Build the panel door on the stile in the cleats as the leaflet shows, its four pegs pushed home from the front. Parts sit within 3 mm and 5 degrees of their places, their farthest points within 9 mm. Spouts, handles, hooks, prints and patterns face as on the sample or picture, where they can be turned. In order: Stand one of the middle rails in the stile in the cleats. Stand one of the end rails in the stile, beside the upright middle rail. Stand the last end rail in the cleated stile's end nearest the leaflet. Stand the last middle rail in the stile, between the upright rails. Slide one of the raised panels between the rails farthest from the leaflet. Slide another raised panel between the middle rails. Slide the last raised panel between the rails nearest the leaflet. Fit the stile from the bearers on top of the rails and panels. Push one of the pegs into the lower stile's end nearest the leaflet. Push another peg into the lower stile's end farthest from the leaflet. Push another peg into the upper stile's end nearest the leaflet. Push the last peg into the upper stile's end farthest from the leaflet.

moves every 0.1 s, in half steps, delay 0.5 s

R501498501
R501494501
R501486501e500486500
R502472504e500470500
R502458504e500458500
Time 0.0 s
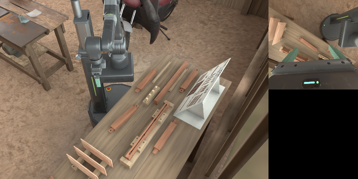C551 R448743469500600500497500600110e466671560

R501448501e500456500
R501446501e500456500
R500452503e500458500
R502458504e500458500
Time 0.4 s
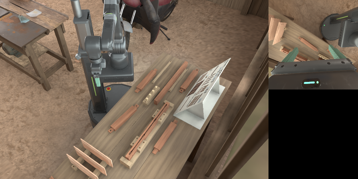C551 R448740469500600500497500600110e466668560

R501456501e500458500
R501458501e500458500
R501460501e500458500
R502458504e500458500
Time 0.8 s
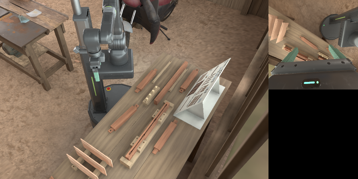C551 R448729469500600500497500600110e466658560

R503458503e500458500
R501458501e500458500
R501462501e500458497
R500472503e500462497
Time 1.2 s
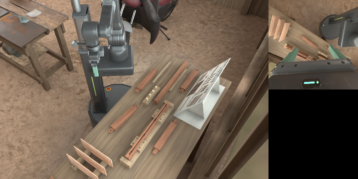C551 R448720469500600500497500600110e466649560

Re500478500
hold
hold
hold
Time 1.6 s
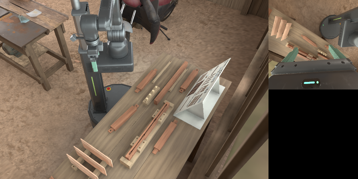C551 R448712469500600500497500600110e466640560

hold
hold
B494494500
B484483500
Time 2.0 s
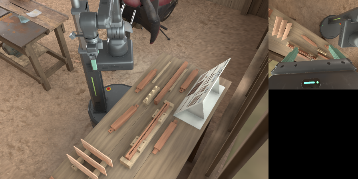C551 R448710469500600500497500600110e466637559

B475474501
B473471501
R499500499 B478477500
B489488500
hold
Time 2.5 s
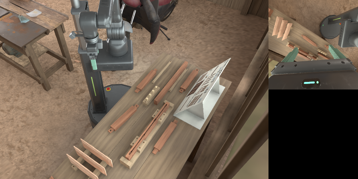C551 R446710467500600499497501600110e463637556

hold
hold
hold
hold
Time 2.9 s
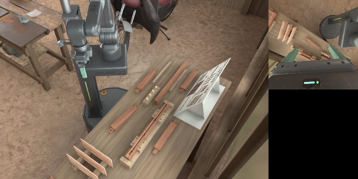C551 R436711455501600500497500600110e455637547

hold
hold
hold
hold
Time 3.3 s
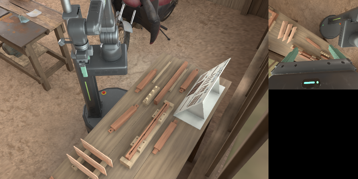C551 R438710457500600500497500600110e455638547

R518512492499496501460
R537526483499492504460
R558542472499486507460
R569552466498484509500
R575560463496482507460
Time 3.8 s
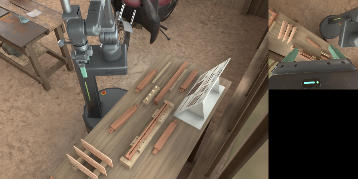C551 R437710457500600500497500600110e455637547

R575562463497482506500
R575562463497482506500
R576562461496482507500
R576562461496482507500
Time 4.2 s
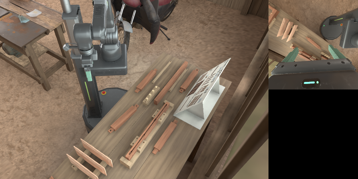C551 R448719451496600499488501599076e458639541

R579560461496482507500
R580558460496480507500
R580556460493480507500
R582552461493482507500
